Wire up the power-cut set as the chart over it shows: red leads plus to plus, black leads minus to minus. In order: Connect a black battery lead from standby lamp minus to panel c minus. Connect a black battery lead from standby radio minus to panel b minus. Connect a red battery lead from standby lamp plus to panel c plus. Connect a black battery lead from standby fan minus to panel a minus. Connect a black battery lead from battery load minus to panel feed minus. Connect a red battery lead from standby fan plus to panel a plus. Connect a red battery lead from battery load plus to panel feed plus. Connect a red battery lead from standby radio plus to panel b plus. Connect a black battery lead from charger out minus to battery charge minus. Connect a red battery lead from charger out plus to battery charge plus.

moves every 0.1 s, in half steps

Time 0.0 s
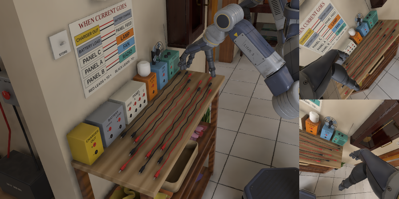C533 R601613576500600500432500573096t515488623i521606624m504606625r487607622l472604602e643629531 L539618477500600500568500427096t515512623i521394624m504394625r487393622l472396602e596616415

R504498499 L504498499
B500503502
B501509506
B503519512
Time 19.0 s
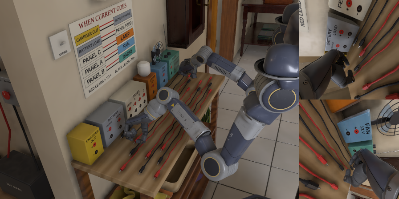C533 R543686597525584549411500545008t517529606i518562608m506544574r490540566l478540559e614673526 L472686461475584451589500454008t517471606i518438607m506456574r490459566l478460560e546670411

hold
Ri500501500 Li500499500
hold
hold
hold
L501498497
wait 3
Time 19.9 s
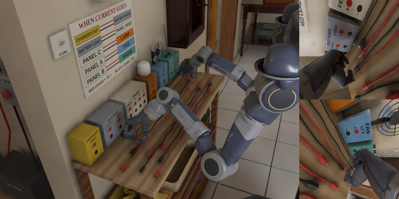C533 R543686597525584549411500545008t517530607i518564608m506543574r490540566l478539560e614673526 L472686461475584451589500454008t517470607i518436608m506456574r490459566l478460560e546670411

R503510501 L497510495
R505522504 L495524491
R506534508500502500500 L496538488
R506540511 L494542489
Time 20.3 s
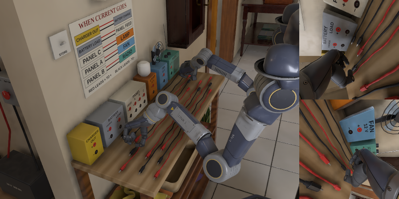C533 R543690598525584548411500546008t517530607i518564608m506543574r490540566l478539560e615674524 L471691459475584451589500454008t517470607i518437608m506456574r490459566l478460560e548671410

R505532506 L492532493
R507520501 L491516500501498502500
R512508493 L488506507
R518502491 L482500509
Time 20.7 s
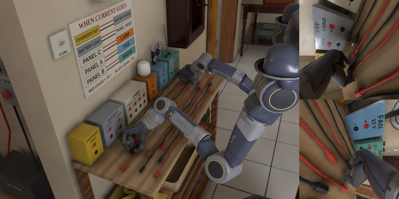C533 R545695599525584548411500546009t517530607i518564608m506543574r490540566l478539560e617675522 L469695459475584451589500455009t517470607i518437608m506456574r490459566l478460560e548671410

R519500490 L482500509
R518502491 L484500508
R511504494 L489502506
R505502497 L494504501
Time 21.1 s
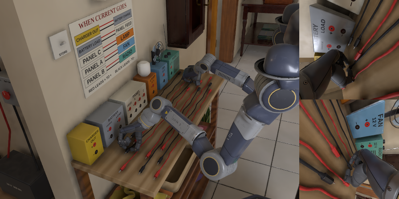C533 R548696597525584548411500546009t517530607i518564608m506543574r490540566l478539560e619676520 L465696461475584451589500455009t517470607i518437608m506456574r490459566l478460560e545670412

R502502499 L500502500
R500502500 L504502498
Rt501500500 Lt501500500
L504502498
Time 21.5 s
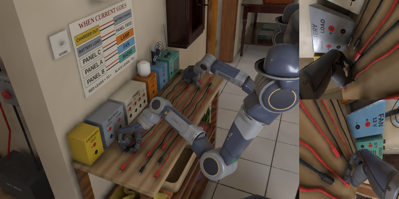C533 R548696597525584548411500546008t517530607i518563607m506543574r490540566l478539560e619676520 L465696461475584451589500454008t517470606i518436607m506456574r490459566l478460560e545670412

hold
hold
hold
Ri499500501
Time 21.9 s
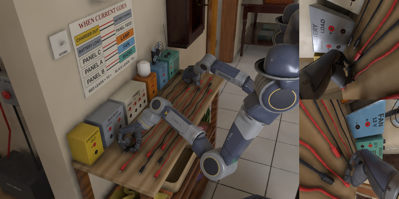C533 R548696597525584548411500546008t517530606i518563607m506543574r490540566l478539560e619676520 L465696461475584452589501454008t517470606i518436607m506456574r490459566l478460560e545670412

Rt500505500i500496501 Lt500495500i500505500
R502502499i500495500
Ri501495500
R502504499t500502500i501495500 L504504498i500505500
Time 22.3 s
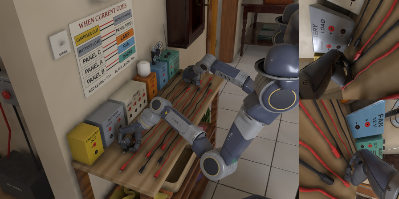C533 R548696597525584549411500546002t517535607i518560608m506543574r490540566l478539560e619676520 L465696461475584452589501454003t517466606i518440608m506456574r490459566l478460560e545670412

Rt500498500i500499500 Lt501498498i501505498m500500499l501500499
Rt501506496i501492496m500500498r500500498l501500498 Lt501491494i502511494m500500497r500500497l501500498
R504502498t502514491i503486491m500500497r500500497 L504504498t503483489i504517488l501500497
R504496498t503518489i504483489m500500497l501500497 L503496501t502483490m500500497
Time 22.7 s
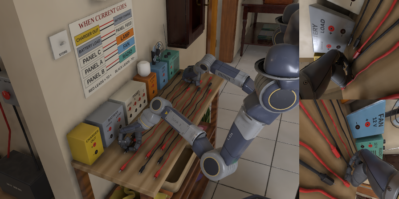C533 R548696597525584548411500546001t518535606i518558607m506543572r490540565l479539558e619676520 L465696461475584452589501455001t518465605i518441607m506456572r490459564l479460558e545670412

R502486499m500500497r500500497l501500497 L503486501t502482490i504518489m500500497r500500497l500500498
R502472499t502517490i503484491m500500497r500500497 L502474499t501484492i503516491m500500497l500500498
R501462497t500513492i502488494m500500497r500500497l501500498 L502464499t500489494i502512494m500500497r500500497l500500498e483490498
R501458497t499509495i501492497m500500497r500500497l500500498 L502458499t500493496i502509495m500500497r499500497l500499498
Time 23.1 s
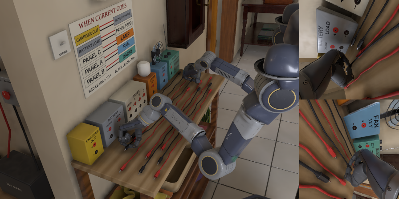C533 R548692597525584548411500546001t519535607i518557607m506544569r490540561l479539555e618675521 L465692462475584451589500454000t518465606i518442608m506456568r491460561l479460555e543669412

R500462500i502492496m500500497l500500498 L501462497m500500497l500499498
R500478500m500500497r500501497l500500498 L501478497m500500497r500499497l500499498
Rm500500497l500501498 Lm500500497l500499498
hold
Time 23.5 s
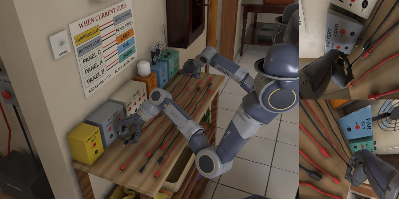C533 R548687597525584548411500546000t517535606i520558608m507544565r490541558l479540553e617675523 L465687462475584451589500454001t518465606i520442608m506456565r490459557l478459553e542668412

Rm500501498r500501498l500501499 Lm500499498r500499499l500499498
hold
hold
Rt502508495r499501499l500501499 Lr499499499
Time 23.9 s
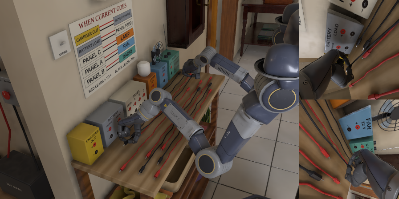C533 R548687597525584548411500546001t517535606i520558608m507545563r490541557l478541552e617675523 L465687461475584451589500454001t518465606i520442608m506455563r490458557l478458551e542668412

hold
R509496495502500499500 L511496494498500501500
R527490491507500496500 L526490482493500504500
R545484483512500493500 L549486468488502507500
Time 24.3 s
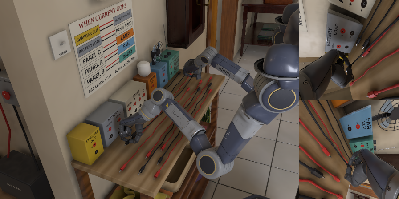C533 R550686596526582550411500546001t518535606i520558608m507545563r490542556l478542551e618675521 L468686460474582449589500454001t518465606i520442608m506455563r490457556l478458551e543669411

R565480473516502492500 L572484456484502508500
R576482465518502491500t502510495i501490495r500501500 L586484448484500508500t501492496i501510494
R579486461518500491500t501512494i501489493 L594486446485498506500t501490495i501512493
R581490460516500492500t501514493i501487492 L595490448485498506500t501487493i502513491
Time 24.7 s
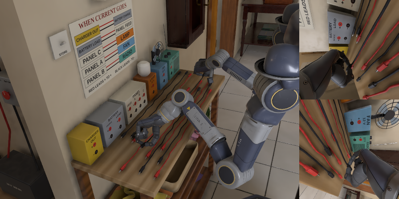C533 R565682589531574560411500546001t519535606i519557608m507545563r490543556l478542551e628678507 L485682450469575441589500454001t519465606i519442608m506455563r490457556l478458551e560675407

R581490460514500493500t501516491i502485491 L595492448486500507500t501485492i503515490
R567484465514498493500t502518489i503484489 L588488456486502507500t501483491i504516489
R538472473514490493500t503519488i501482487 L572476474484508508500t501481489i504518487
R503464485512480493500t503519488 L541464501484518508500
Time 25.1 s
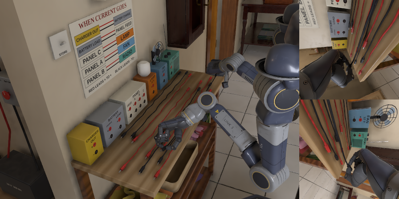C533 R579678582532565568410500543001t518535606i518558608m507545563r490543556l478542551e637677491 L503678441463567435587501451001t519465606i518442608m506455563r490457556l478458551e586678406

R472458494511474494500t502518489i504483489 L506454533486528507500
R454456499512472496500t501514491i503487492m500501499r500501499l500501499 L484452556488532507500t501483489i504517488
R448462496510470497500t500509494i502492495m500501498 L482460568492534506500t500487493i503513491m500499499r500499499
R452470491508470498500t499509495i501492496m500501499 L488468572496536505500t499492495i502509494l500500499
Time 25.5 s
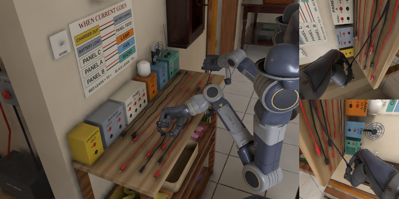C533 R570669582519559579403500523001t520535606i518557607m507545562r490543555l478542550e635677495 L501669452445558440573500432001t519465606i518442608m506455562r490457556l478458551e576678406

R459478487504470500500 L499478575498538501500t499492496i502509495e438494503
R462484484500468500500m500500501l501500501 L503486580500538500500t499490495i502510494
R462490484500468500500 L503492580500538500500t500491496m500501501l501500501
R459494483500468500500t501510495i502491495 L505496583500538500500t500489495i502511493
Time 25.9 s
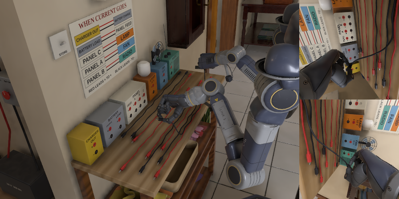C533 R560665579500557582400500500002t518535606i518557608m506546562r490544555l478542551e633678498 L500665470430557458551499414002t518465606i518442608m506454562r490457555l478458550e564676407

R458496481498468501500 L507496582502538499500t501487493i503513491r500500501
R458496479498470501500t501509495i502492495 L507494582502538499500t501485491i503515490
R460496480500470500500t500509495 L504494581502538499500t502483490i504516489
R458494481501468502500 L504496581503538501500t502481489i504518487
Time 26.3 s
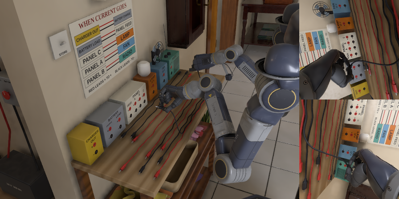C533 R549665575481557580403501476001t519535606i519557608m506546562r490544555l478543551e630678502 L501664489421557479525499403001t518465606i519442608m506455563r490457556l478458551e554674410

R458496481499468503500t500511494i501490494l500499500 L504496581503538501500e450480513
R458496481498468501500t501510495i501491495 L504496581500538500500t502480488i505519487e448476514
R458496481500468500500t501509495 L501498579502538499500i504519487e454476515
R461496482500470500500 L499506575501538497500
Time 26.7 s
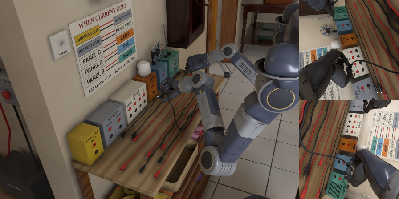C533 R539664570462557573411500454002t518535606i518557608m506546562r490544555l478542551e627678508 L501664508418557502497499400001t518465606i518442608m506455563r490457556l478458551e544669414

R462500484500470500500 L493520573500538496500
R460502485500468500500i502492495 L487536570500534491500
R461506486500468500500 L479558568498532483500
R459512490498468501500 L473572564496530480500
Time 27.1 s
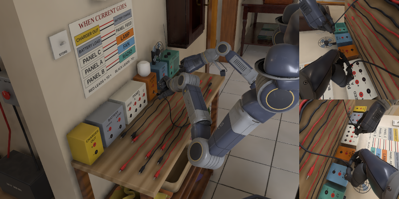C533 R530665567446557562425500434001t518535606i519557608m506546562r490544555l478542551e623677515 L499672525425563521472499404001t518465606i519443608m506455563r490457556l478458551e535663417

R454520490496470497500 L467580558494528480500
R450528490495470496500e479486550 L467572544494522480500
R446538492495470496500 L469548527496510484500
R453540497497474495500i501491494 L476528515498502488500
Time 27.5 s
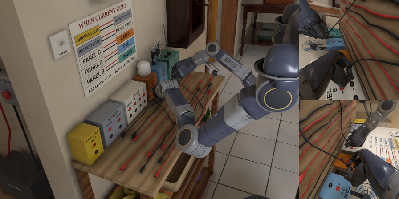C533 R518671565436561547441500419001t518535606i520557608m506546562r490544555l478542551e618674525 L492687536438574528458499409001t518465607i519443608m506455563r490457556l478458551e527655424

R465532498497480495500 L483516507498500492500t501481488
R478520498496486497500 L488508504499500494500t501485492i503515491m500499499r500500499l500500499
R492510497t501508496i500492495 Lt500490495i502511494
Lt500491495i502510494
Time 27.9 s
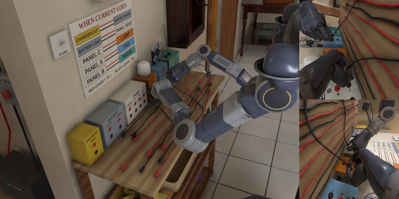C533 R512677565433563538451500413001t518535606i519557608m506546562r490544555l478542551e615672529 L489690537442577527458500409002t518465607i519443608m506454562r490457556l478458550e526653426

hold
Lm500501501l500500501
R502498499
hold
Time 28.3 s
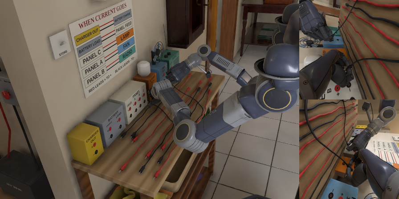C533 R512677565433563538451500413002t518535606i518557608m506546562r490544555l478542551e615672529 L490690537442577527458500409001t518465607i519443608m506455563r490457555l478458551e526653426

hold
L496502497499500498500
L492504497497502495500
L492502502
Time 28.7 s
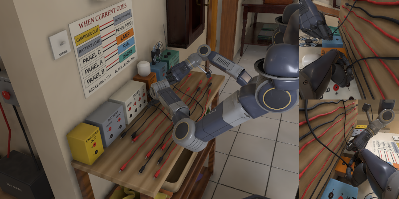C533 R512677565433563538450500413002t518535606i518557608m506546562r490544555l478542551e615672529 L488691537444579526457500410001t518465607i519443608m506455563r490457555l478458551e525652427

L494500505499500498500
L496502505
L496500505
L496500502
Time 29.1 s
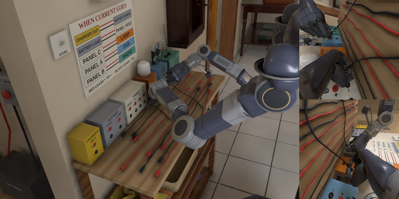C533 R512677565433563538450500413002t518535606i518557608m506546562r490544555l478542551e615672529 L487691539445579526457500410001t518465606i519443608m506455563r490457555l478458551e525651429

hold
L497492499502500504500t500488494i502511492
L497486499503500505500t501486493i503513491
L497486499503500505500t501484492i503515490
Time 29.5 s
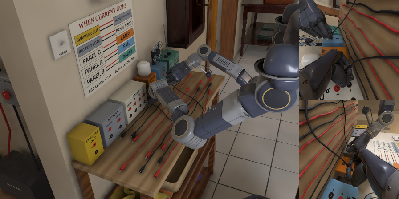C533 R512677565433563538450500413002t518535606i518557608m506546562r490544555l478542551e615672529 L487690539443577527457500410001t518465607i518443608m506455563r490457555l478458551e525651429

L498488496504500507500t501486493i503513491
L496490497t501484491i503515490
Lt502482489i504517488
Lt502480488i504518487
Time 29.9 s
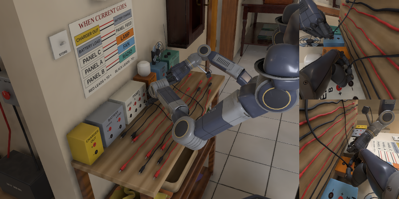C533 R513677565433563538450500413002t518535606i518557608m506546562r490544555l478542551e615672529 L487689539441576528457500410001t517465607i519443608m506455563r490457555l478458551e525651428

Li504519486
Lt502480487
hold
hold
L495496498505498509500
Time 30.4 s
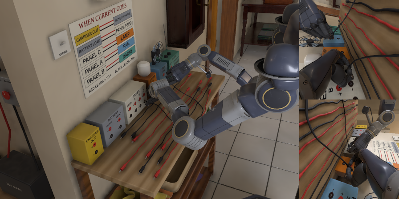C533 R513677565433563538450500413002t518535606i518557608m506546562r490544555l478542551e615672529 L487689539441576528457500410001t517465607i518443608m506455563r490457555l478458551e525651428

L493498499509498518500
L491498500511500521500
L488496499510500519500
L482494500507498514500e499498498
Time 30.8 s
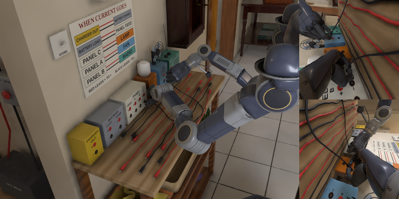C533 R513677565432563538450500413002t518535606i518557608m506546562r490544555l478542551e615672529 L485689540432565533457500410001t518465607i518443608m506455563r490457555l478458551e527654426

L479496502e491488505
L476496501e490488507
L478498500
L479498500
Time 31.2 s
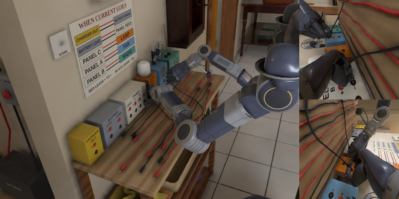C533 R513677565432563538450499413002t518535606i518557608m506546562r490544555l478542551e615672529 L484688541430563533457500410002t519466607i519443607m506455563r490457555l478458551e526653426

hold
L479498500t501479487i504518489
hold
L486498498
L490500498
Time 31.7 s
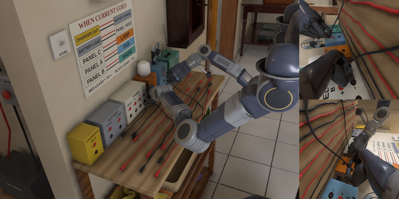C533 R513677565432563538450500413002t518535606i518557608m506546562r490544555l478542551e615672529 L484688541430563533457500410002t519466606i519443607m506455563r490457555l478458551e526653426

L492500497
hold
hold
L492500497t501484491i503514492
L495500498t500494497i501505498
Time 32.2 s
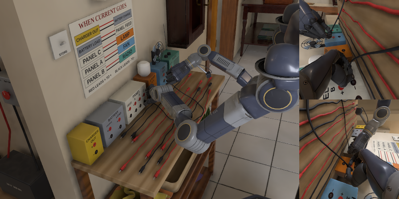C533 R513677565432563538450500413002t518535606i518557608m506546562r490544555l478542551e615672529 L484688541430563533458500409002t519466607i519443607m506455563r490457555l478458551e527653426

L498498496t500501500i500499500
L503496496t500502500i500498500
L509490495t500504502i500497500
L518480491t500504500i500497500
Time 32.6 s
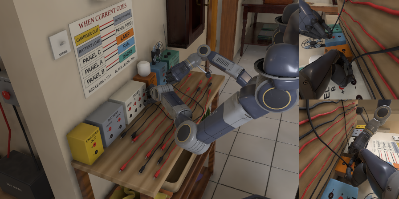C533 R512677565433563538450500413002t518535606i518557608m506546562r490544555l478542551e615672529 L484687540429563533458500409005t520468607i519441607m506455563r490457555l478458551e527654426

Rt500508496 L527464479501494497500t499502499i499496500m500501503r500501502l500501501
R500500496 L535452468500486496500t499500499m500501507r500502506l501502505
R490512485498500496500 L539444455502476495500i499498501m500502507r500501504l501501503
R480526474495500491500 L537442442502466495500t499500500m500500506r500503504l501501505
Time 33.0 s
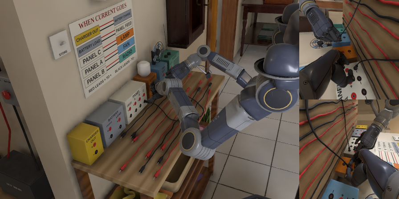C533 R512678564433564538451499413002t518535606i518557608m506546562r490544555l478542551e614672529 L491678534428564526467502406007t519470606i518437607m506457569r490458560l478460554e531659422

R467538468493500486500 L522456430503462492500m500500505r500501505l500500503
R462544466491500482500 L507472419503462492500m500500502r500501505
R465538480493500486500t500509495i502490494 L496488410501462493500m500500502l500500502
R474526498494500489500t500511494i502489493 L488496405501462493500r500500502
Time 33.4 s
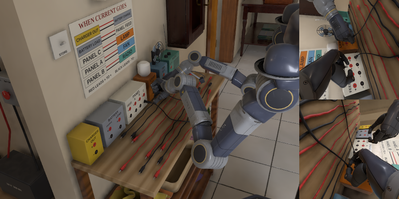C533 R504687558441573534450500413002t518535606i518557608m506546562r490544555l478542551e609670531 L493671516427568508494505400008t518470606i518437608m506457573r490460565l478460558e540666417

R482514505496500493500t501513493i503487492 L487500405503462492500m500499502
R488508504497500495500 L487502405503462492500
Rt500508496i502491495 L486502404500464491500l501501501
L486500404500464491500
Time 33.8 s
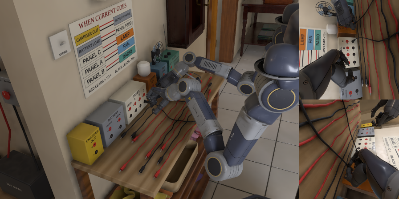C533 R501690559444577532450500413002t518535606i518557608m506546562r490544555l478542551e606668534 L490671495432573490522507403008t518470606i518437608m506456574r490460566l478460559e550672411

R502498499 L486500404503462492500e530512480
L484502405501462493500e529510482
L484502405500464491500e529508487
L484500405502464490500e527508491
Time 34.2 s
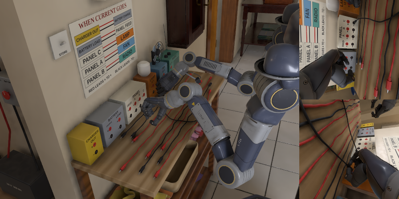C533 R501690559444577532450500413002t518535606i519557608m506546562r490544555l478542551e606668534 L487672474442577474548506413008t518470606i518437608m506456574r490460566l479461559e558675407

L484500405503462492500e523506492
L486502404501462493500e519506492
L485508406501464493500
L487520414503464492500
